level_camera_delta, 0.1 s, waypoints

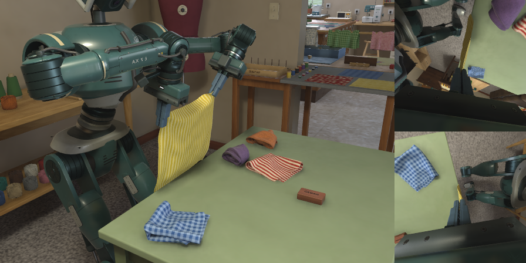R -101 331 957, -19 97 15, -81 -25 53, 2. L 47 309 1174, -49 79 -36, 79 23 -56, 2. Base. Camera 1362, -1 35 94, 100 2 0

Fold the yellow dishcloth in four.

R535516478500500499498 L533517478500500500498 B500500500
